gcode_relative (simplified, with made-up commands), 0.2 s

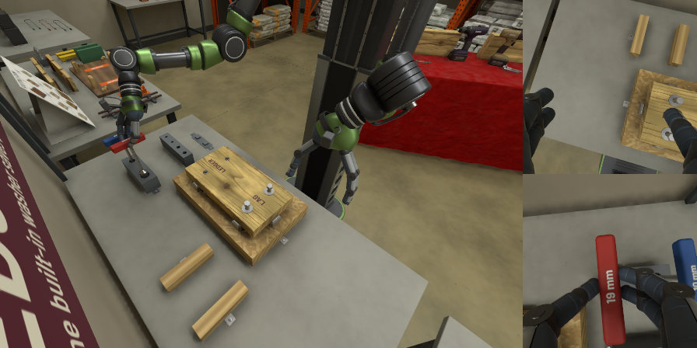R 708 -308 1026, 46 0 -89, 0 -100 0, 17, tips 0 -18 145, 12 17 147, -12 17 147. L 501 284 1136, 39 13 -91, 18 -98 -6, 120, tips 0 69 145, 12 -68 147, -12 -68 147. Base. Camera 834 429 1525, -49 -47 -73, -71 71 2

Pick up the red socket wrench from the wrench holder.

T1 G91 G1 X-18.5 Y22.9 Z31.0 A0.0 B0.0 C0.0 S2.8
T2 G91 G1 X0.0 Y0.0 Z0.0 A0.0 B0.0 C0.0 S119.9
